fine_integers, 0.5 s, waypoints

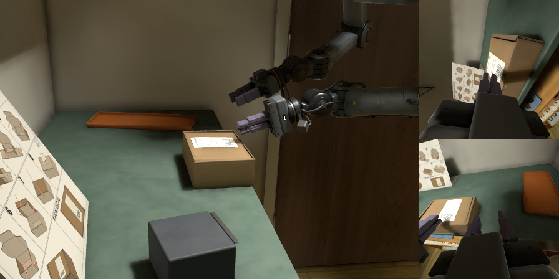R 372 -197 940, 91 12 -40, 13 -99 0, 40. L 400 -16 908, 95 -2 -30, -30 1 -96, 6. Base. Camera 691 1007 1242, -18 -93 -33, -98 19 2
37234,-19677,93975,-25690,-1761,-16725,4029,40012,-1582,90825,-14120,14463,-10611,630,0,0,0

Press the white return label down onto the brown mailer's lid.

37236,-19675,93975,-25697,-1757,-16723,4029,40613,-1516,91126,-14307,14603,-10487,814,2,4,1
